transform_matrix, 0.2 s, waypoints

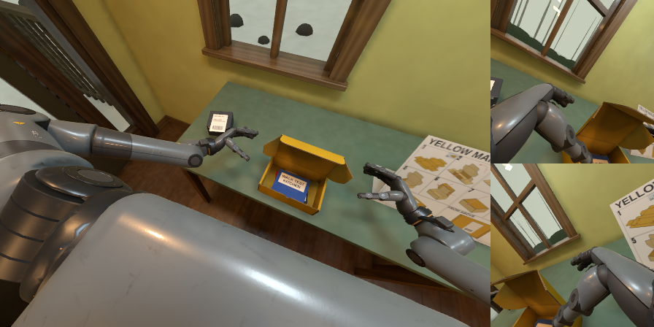R 464 -274 181, 15 93 -33, 99 -13 8, 96, tips 17 -11 123, 29 104 124, 6 104 125, -18 104 121. L 465 139 181, 12 -94 -33, -99 -10 -8, 96, tips 17 11 122, 28 -100 125, 6 -104 124, -18 -104 121. Base. Head 21 60. Camera 111 24 685, 46 18 -87, 36 -93 0
right matrix: -0.034 0.988 0.148 0.464 0.341 -0.128 0.931 -0.274 0.940 0.082 -0.332 0.181; gripper: 0.096; thumb: 0.017 -0.011 0.123; index: 0.029 0.104 0.124; middle: 0.006 0.104 0.125; ring: -0.018 0.104 0.121
left matrix: -0.041 -0.992 0.118 0.465 -0.332 -0.098 -0.938 0.139 0.942 -0.077 -0.325 0.181; gripper: 0.096; thumb: 0.017 0.011 0.122; index: 0.028 -0.100 0.125; middle: 0.006 -0.104 0.124; ring: -0.018 -0.104 0.121
base: 0.000 0.000 0.000
head: 0.368 1.050

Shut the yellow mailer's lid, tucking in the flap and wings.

right matrix: -0.083 0.997 -0.001 0.467 0.342 0.029 0.939 -0.278 0.936 0.078 -0.343 0.182; thumb: 0.017 -0.011 0.122
left matrix: -0.087 -0.996 -0.023 0.471 -0.330 0.051 -0.943 0.144 0.940 -0.074 -0.333 0.181; thumb: 0.017 0.011 0.123; index: 0.029 -0.104 0.124
